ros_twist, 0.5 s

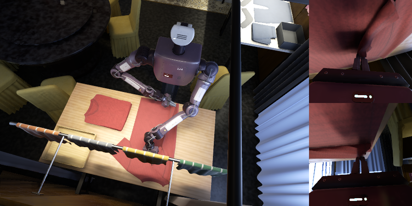R 151 67 854, -1 82 -58, -100 -1 0, 5. L 644 -17 834, 57 29 -77, -1 94 35, 3. Base. Camera 881 -11 2265, -45 -6 -89, -22 98 4

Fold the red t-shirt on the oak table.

right_twist: {linear: {x: 0.001, y: -0.028, z: 0.008}, angular: {x: 0.11, y: 0.00, z: 0.00}}
right_gripper: {position: 0.035}
left_twist: {linear: {x: -0.002, y: -0.003, z: -0.004}, angular: {x: -0.17, y: 0.00, z: 0.00}}
left_gripper: {position: 0.025}
cmd_vel: {linear: {x: 0.000, y: 0.000}, angular: {z: 0.000}}
